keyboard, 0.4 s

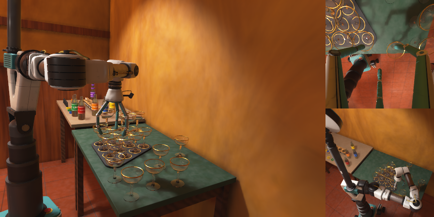R -210 327 975, -1 100 0, 0 0 -100, 103, tips 0 -58 199, 50 29 199, -50 29 199. Base. Camera 534, 1 20 98, 100 -7 0

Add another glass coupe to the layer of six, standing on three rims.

> d17 f36 s49
